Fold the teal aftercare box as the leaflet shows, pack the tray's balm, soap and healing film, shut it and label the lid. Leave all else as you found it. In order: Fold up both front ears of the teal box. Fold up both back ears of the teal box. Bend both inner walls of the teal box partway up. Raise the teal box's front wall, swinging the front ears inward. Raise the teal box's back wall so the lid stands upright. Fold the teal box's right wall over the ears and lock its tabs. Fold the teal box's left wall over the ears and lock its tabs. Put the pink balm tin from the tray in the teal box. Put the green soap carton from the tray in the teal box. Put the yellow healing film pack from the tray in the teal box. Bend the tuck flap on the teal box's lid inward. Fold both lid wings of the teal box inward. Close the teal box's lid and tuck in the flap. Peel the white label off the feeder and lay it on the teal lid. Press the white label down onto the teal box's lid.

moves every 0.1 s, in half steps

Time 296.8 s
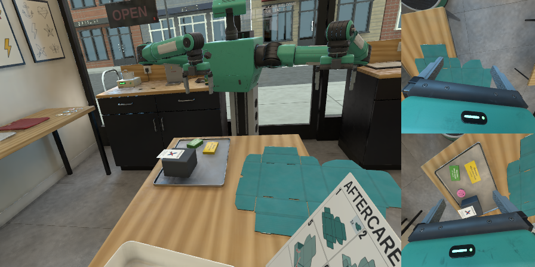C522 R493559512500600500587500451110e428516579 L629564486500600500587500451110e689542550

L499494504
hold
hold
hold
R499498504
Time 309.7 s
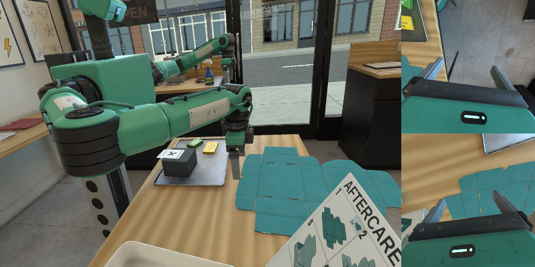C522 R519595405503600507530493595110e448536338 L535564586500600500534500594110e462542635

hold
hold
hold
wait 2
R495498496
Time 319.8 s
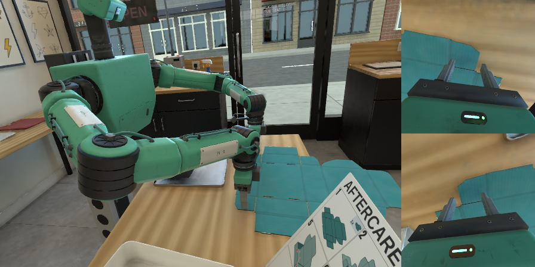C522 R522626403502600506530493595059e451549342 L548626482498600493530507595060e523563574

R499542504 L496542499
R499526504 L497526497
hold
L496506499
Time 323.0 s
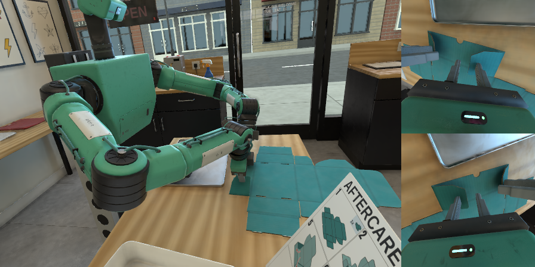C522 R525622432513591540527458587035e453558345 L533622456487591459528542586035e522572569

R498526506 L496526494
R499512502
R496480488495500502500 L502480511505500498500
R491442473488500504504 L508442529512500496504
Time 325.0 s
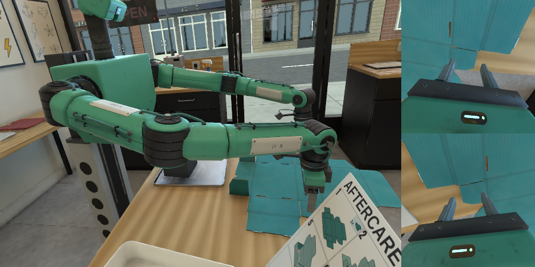C522 R566621388502600507530493595058e474550366 L592621469498600493531507595059e531559542

R506540502 L500540496500498500500
R505550504e514524531 L498552493
R502542505 L498544495
R499524504 L495524496
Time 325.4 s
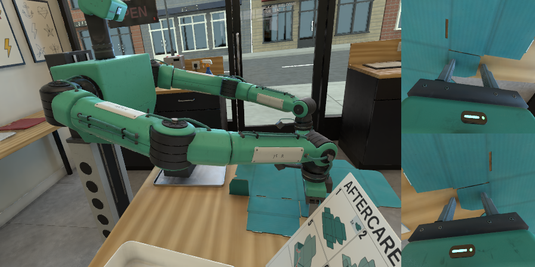C522 R567630389502600507530493595058e476554370 L593630468498600493530507595059e530563539

L496508499
hold
hold
R499502513 L493502491
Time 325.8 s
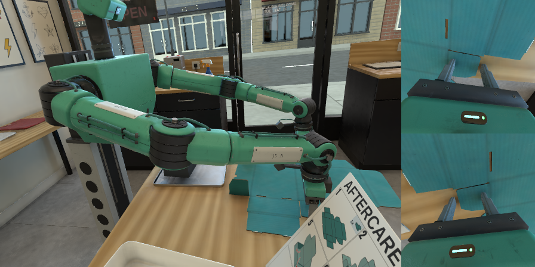C522 R567630389502600506530494595059e476554371 L593631467499600494530506595059e530563538

R501498520 L491498484
R501498520 L490496481
R500496511
R500486511 L494486489
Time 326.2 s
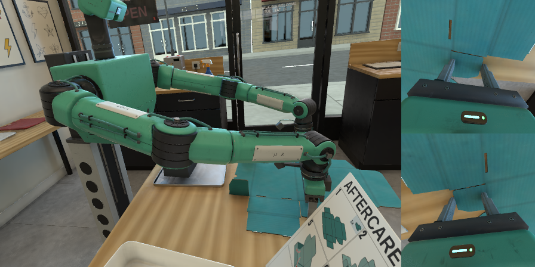C522 R568630391502600505531494595060e477555372 L592631466498600494529506595060e530563537

R499474513 L492474488e503486493
R501464515505498498500 L491462484
R502458522 L489456479495500502500
R506456530505500498500 L487456472493500502500
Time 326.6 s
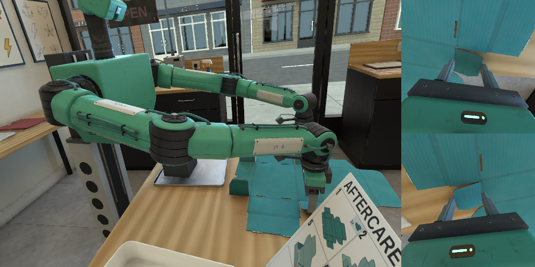C522 R568623392502600506530493595060e476552370 L591623464498600494529506595061e531560537

R509456538507500498500 L486456465493502502500
R511462545510498497500 L482462457492502503500
R513470550510498495500 L480470452490502505500
R513478554515500495500 L480478447483500506500
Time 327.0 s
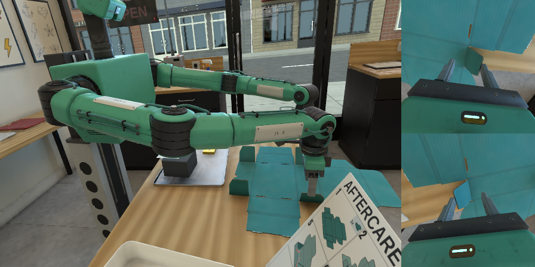C522 R571614399504599510530489595059e478548372 L589614457497599490530510595060e531556534

R514488557522500493493 L479488445478500507493
R516500558526500493500e507518516 L479502445476500508500
R513514554526500493488e504522512 L480514447475502510489
R512528547524500492500 L481528454475500510500e494530489
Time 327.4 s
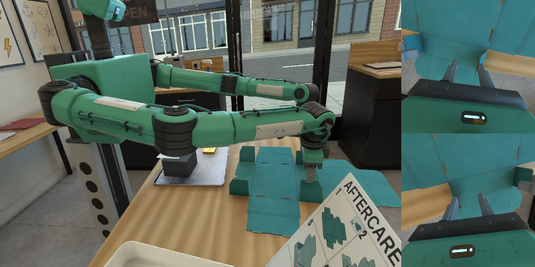C522 R574612411509596525529473592046e479549374 L586612446492596474529527592046e531558531

R509538538524500492494 L486538465476500508495e494532493
R505550526522500493500 L490550477477500508500
R505540521520500493495 L491540479480500507494
R499534515512500496500 L490532487488500504500
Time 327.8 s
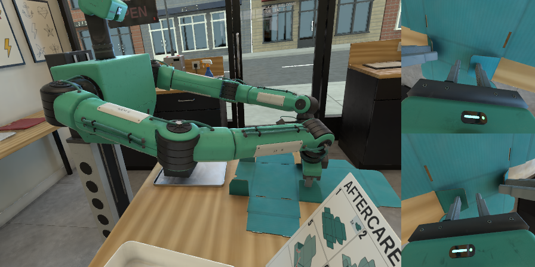C522 R576621416512592538528460587035e478557375 L584621441488592462527540587035e529565532

R497530507 L491530495
R496520505 L496520499498500499500
R496502499 L499502502
R493466484493500502500 L503466514508500497500
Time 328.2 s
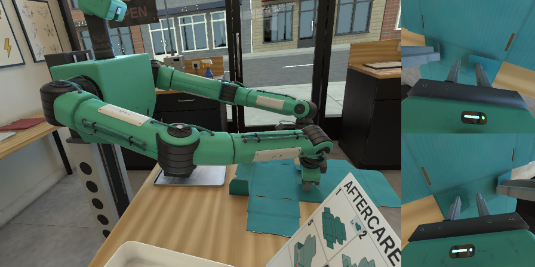C522 R576624416513591540528458587035e478560376 L584624440487591460527542587035e528568531

R484434468486500503504 L506434534515500495504
R467416447476500508500 L506414562525500490500
R448416429468500511508e486430454 L500416588532500489508e518438543
R429438417469500509500e468440438 L492440609531500491500e512452564
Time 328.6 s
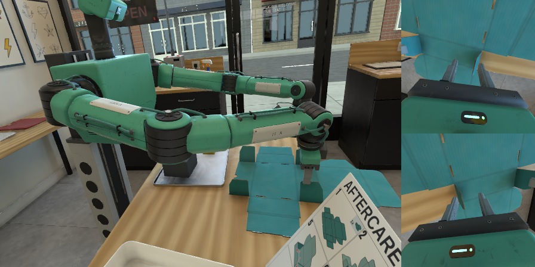C522 R568608404508597522529477593047e475548367 L585608454494597478530523593047e531558539

R413470413476500508509e452462426 L483470622524500492509e504470585
R405498412482500508500 L474498627519500495500
R404512416487500506508 L471510624514500497508
R405528423492500505500 L467530618511500500500
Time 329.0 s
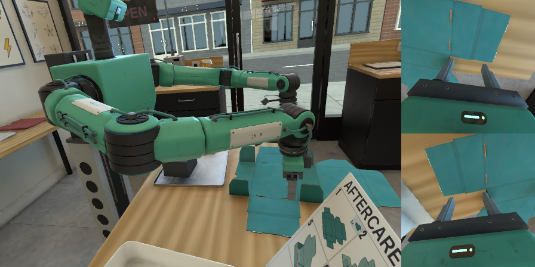C522 R552607388504599510530489595064e462543350 L580607477498599489530511595064e529554560

R408544432492500503506e431510441 L465546607509500499506
R429562457 L467562575
R452568479 L474568546
R476546495 L484546520e491514512
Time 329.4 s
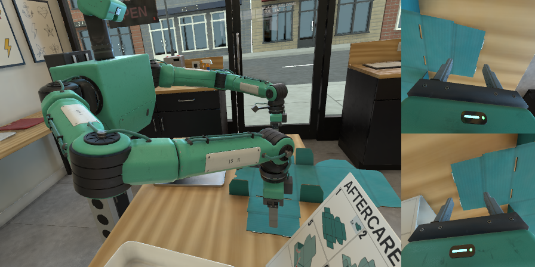C522 R536621377503600506530493595070e450547340 L574621495498600494530507595070e524559575

R490516498
R497498501
hold
R499502502 L498502499
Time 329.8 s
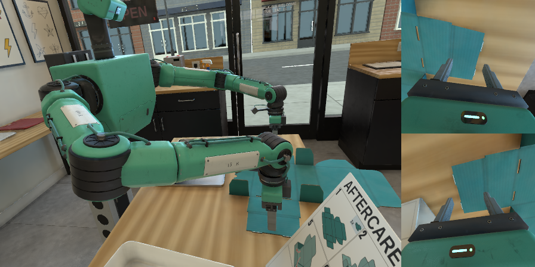C522 R536622377503600507530493595070e449548340 L573621495498600493530507595070e523559576

R499522504499500502500 L497522497
R498542506 L496544494
R498546506 L496546494
R499536504 L497536497
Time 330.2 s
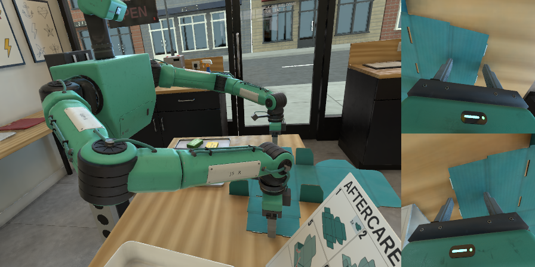C522 R536630378502600506530494595070e450551341 L573630494498600494530507595070e523563574

R497518503 L496518499
R497506503
hold
hold
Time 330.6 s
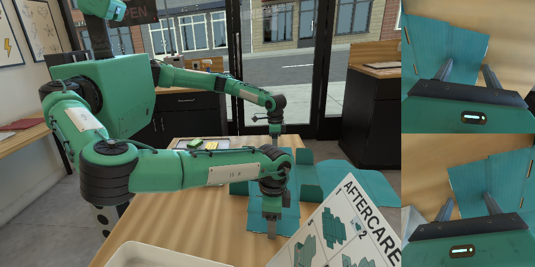C522 R536630378502600505530494595070e451552342 L573630494499600494530506595070e523563574

R500502511 L495502492
R502498518 L493498484
R504498519 L492498482
R502496511 L495496490
